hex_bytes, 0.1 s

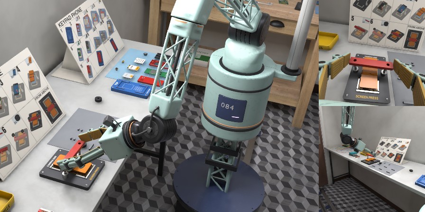R -217 964 1128, -79 54 28, 33 -1 95, 135. Camera 1051, 4 56 83, 100 -7 0

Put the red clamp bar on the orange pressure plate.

7FD80180680080080043E
